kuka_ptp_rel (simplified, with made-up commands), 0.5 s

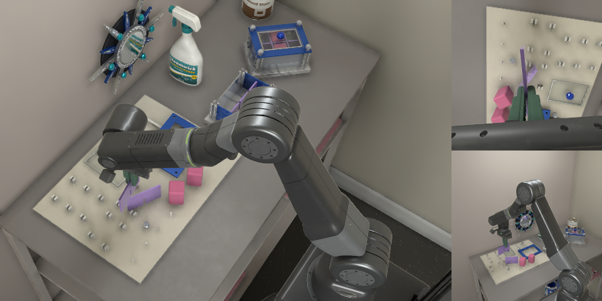R joints -19 43 76 0 61 95, 600 114 195, 0 -1 -100, 97 23 0, 3. Torso joints 537. Base. Camera 77 642 1445, 26 -49 -83, -82 -57 8

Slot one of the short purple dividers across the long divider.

PTP_REL {A1 11.90, A2 -2.33, A3 4.12, A4 -0.92, A5 -3.02, A6 -32.37}
GRIP(0.1)
